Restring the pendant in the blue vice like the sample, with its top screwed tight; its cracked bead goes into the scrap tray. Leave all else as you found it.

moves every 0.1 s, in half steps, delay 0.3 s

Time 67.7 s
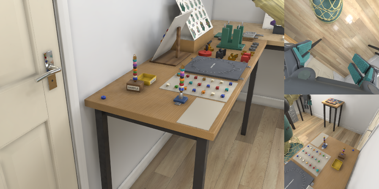C526 R606576424500600500494500400112e607526545

hold
B505500500
B518500500
B533500500
B543500500
B544500499
B538500499
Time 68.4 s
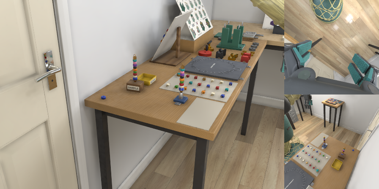C526 R599576425500600500494500400112e599526545

B526500500
hold
hold
hold
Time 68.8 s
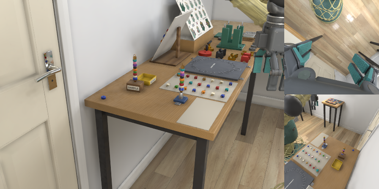C526 R582576426501600500494500400112e583526546

hold
R491502516500500500460
R488498538500500500460
R479498561500500500460
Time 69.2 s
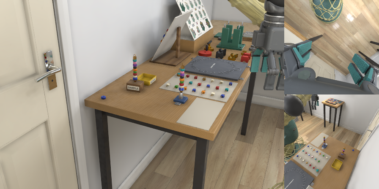C526 R582576426500600500494500400112e582526546

R470500578500500500460
R468500587500500500460
R468498593
R466500594
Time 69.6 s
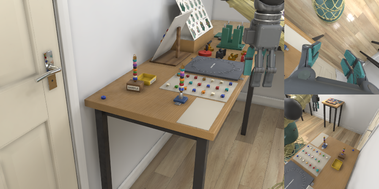C526 R577576438500600500494500400058e583529558

R463500594
R465500593
R465500593
R465500593
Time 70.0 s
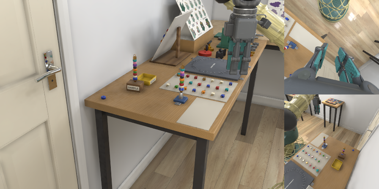C526 R569576459500600499494499400034e586534578

R465500593
R466500594
R466500594
R465500593
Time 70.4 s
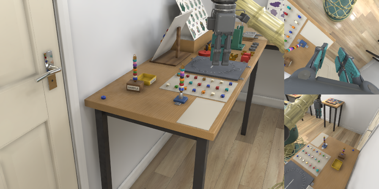C526 R561576480500600499494499400034e592540595

R465500593
R465500593e546504552
R466500592e548500548
R469498586
